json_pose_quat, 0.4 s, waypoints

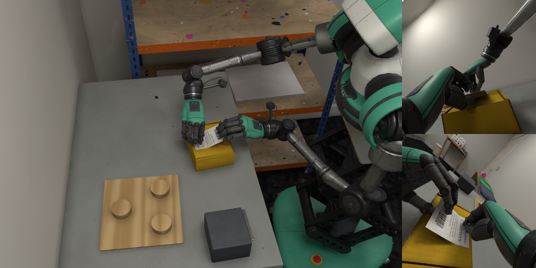R 578 19 72, 3 27 -96, -8 96 27, 0, tips 14 45 121, 22 50 125, 3 49 124, -12 51 122, -27 53 109. L 498 -8 90, 91 0 -41, -39 -29 -87, 12, tips 14 -33 124, 21 -60 125, 4 -61 125, -12 -62 121, -27 -58 109. Base. Camera 583 972 1068, -1 -70 -71, -100 1 0
{"right": {"position": [0.578, 0.019, 0.072], "rotation": [0.021, -0.038, 0.990, 0.138], "gripper": 0.000, "thumb": [0.014, 0.045, 0.121], "index": [0.022, 0.050, 0.125], "middle": [0.003, 0.049, 0.124], "ring": [-0.012, 0.051, 0.122], "little": [-0.027, 0.053, 0.109]}, "left": {"position": [0.498, -0.008, 0.090], "rotation": [0.323, -0.674, 0.500, -0.436], "gripper": 0.012, "thumb": [0.014, -0.033, 0.124], "index": [0.021, -0.060, 0.125], "middle": [0.004, -0.061, 0.125], "ring": [-0.012, -0.062, 0.121], "little": [-0.027, -0.058, 0.109]}, "base": [0.000, 0.000, 0.000]}

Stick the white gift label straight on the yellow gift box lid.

{"right": {"position": [0.578, 0.019, 0.068], "rotation": [0.022, -0.038, 0.990, 0.137], "thumb": [0.016, 0.056, 0.117], "index": [0.020, 0.042, 0.122], "middle": [0.004, 0.046, 0.123]}, "left": {"position": [0.496, -0.009, 0.090], "gripper": 0.019, "thumb": [0.015, -0.028, 0.124], "index": [0.021, -0.062, 0.125], "ring": [-0.012, -0.061, 0.122], "little": [-0.027, -0.064, 0.110]}}
